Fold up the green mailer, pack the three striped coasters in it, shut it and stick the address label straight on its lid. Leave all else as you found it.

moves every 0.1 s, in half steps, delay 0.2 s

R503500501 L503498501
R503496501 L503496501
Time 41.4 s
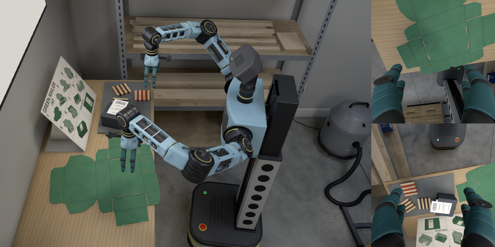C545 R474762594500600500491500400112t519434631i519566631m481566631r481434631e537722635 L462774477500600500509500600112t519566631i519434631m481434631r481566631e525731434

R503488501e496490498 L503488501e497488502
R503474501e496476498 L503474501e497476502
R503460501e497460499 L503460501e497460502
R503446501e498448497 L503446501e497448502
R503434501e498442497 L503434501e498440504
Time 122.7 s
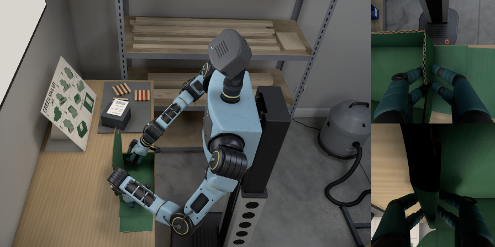C545 R455824513447584496508500400007t518485628i519509626m481509627r481487628e526767578 L470826459529594519509517402000t519502630i519488631m481491630r481504628e518773407

R504510500497500540500
R504512500497500537500
R504514500499500532500
R503518501500498526500t500506498i500490497m500489496r500514495
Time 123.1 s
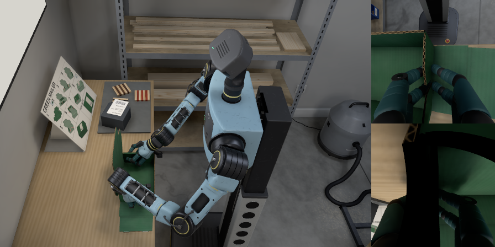C545 R456824513429570496507501400007t518485628i519509626m481509627r481486628e533768579 L470826459528594519509517402000t519502630i519488631m481491630r481504628e518773407

R503520501499500522500
Rt500506499r500514495
hold
hold
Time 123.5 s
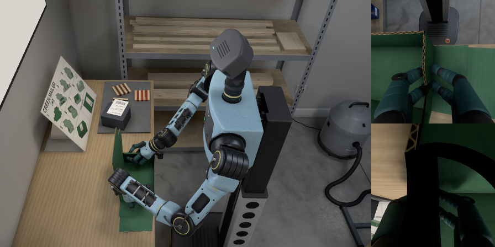C545 R456824513425566495508502400005t518486628i519507627m481507627r481486629e535768579 L470826459528594519509518402000t519502630i519488631m481490630r481504628e518773407

hold
Rt500504499i500494497m500493497r500511496
Rt500501500i500498499m500498499r500504499
Rt500499500i500501500m500500499r500499500
Rt500500499i500499500m500500499r500500499
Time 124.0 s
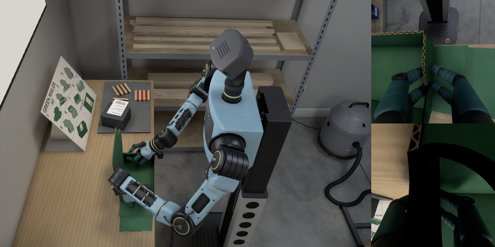C545 R456824513424565496508503400005t518486629i519508627m481507628r481486629e535769579 L470826459528594519509518402000t519502630i519488631m481490630r481504628e518773407

R499522503497502514500t500500499i500501500m500501500
R498516504498502508500t500498500i500502500m500502500r500498500
R498508504498502501500t500497500i500504500m500504500r500497500
R496500505498504497500t500497500r500497500
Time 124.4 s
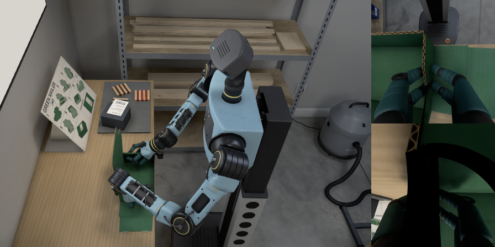C545 R456824513424565495508502400007t518485628i519509628m481508627r481484630e535768579 L470826459528594519509517402000t519502630i519488631m481490630r481503628e518773407

R494488506500502493500t500498501i500506501m500506501
R496478505501502483500t500498502i500507502m500508503r500498501
R498468501502500470500t500497502i500508502m500508503r500498501
R502464499502498461500i500506502m500507502r500498501
